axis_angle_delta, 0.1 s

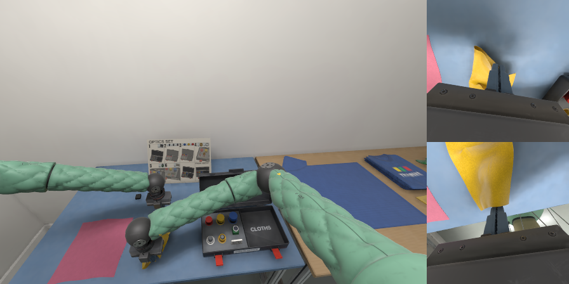R 427 263 74, 0 0 -100, 10 -99 0, 2. L 642 286 75, 0 0 -100, 11 -99 0, 2. Base. Camera 154 9 836, 83 2 -55, 2 -100 0

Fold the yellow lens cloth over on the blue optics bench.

right position: -0.5 1.5 2.1; rotation: -0.06 0.07 -1.00 1.0; gripper: 0.2
left position: 0.5 1.2 2.0; rotation: -0.08 0.05 -1.00 1.0; gripper: 0.5
base: 0.0 0.0 0.0
